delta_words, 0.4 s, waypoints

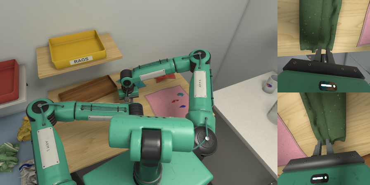R -50 866 682, 4 100 -6, -98 3 -17, 16. L -8 865 490, 2 100 9, 98 -3 18, 16. Base. Camera 921, 0 74 67, 100 -1 0

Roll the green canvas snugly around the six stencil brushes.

R right 2 up 1 near 2 tipaway 0 open 40 L right 3 down 1 away 3 tipaway 0 open 40 B500500500
